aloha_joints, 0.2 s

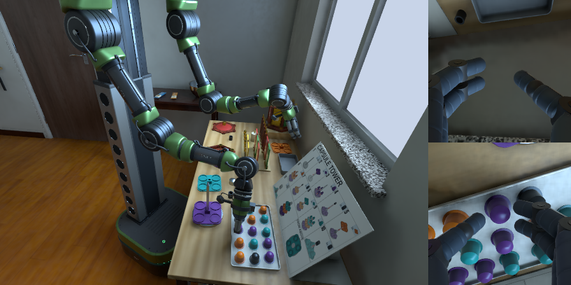R joints -10 25 64 -32 -85 -97, 618 -168 45, -5 13 -99, -31 94 14, 31, tips 0 -24 146, 12 23 147, -12 23 146. L joints 2 19 95 -44 -90 -80, 667 324 213, 49 9 -86, -17 99 0, 31, tips 0 24 146, 12 -23 147, -12 -23 147. Torso joints 644. Base. Camera 809 -675 722, -44 73 -53, 85 53 3
[0.029, 0.330, 1.656, -0.765, -1.572, -1.400, 0.24, 0.000, 0.024, 0.146, 0.012, -0.023, 0.147, -0.012, -0.023, 0.147, -0.170, 0.429, 1.125, -0.554, -1.481, -1.686, 0.24, 0.000, -0.024, 0.146, 0.012, 0.023, 0.147, -0.012, 0.023, 0.146, 0.644, 0.000, 0.000, 0.000]

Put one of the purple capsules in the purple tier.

[0.029, 0.330, 1.656, -0.765, -1.572, -1.400, 0.25, 0.000, 0.025, 0.146, 0.012, -0.024, 0.147, -0.012, -0.024, 0.147, -0.171, 0.435, 1.075, -0.557, -1.442, -1.661, 0.24, 0.000, -0.025, 0.146, 0.012, 0.023, 0.147, -0.012, 0.024, 0.146, 0.644, 0.000, 0.000, 0.000]
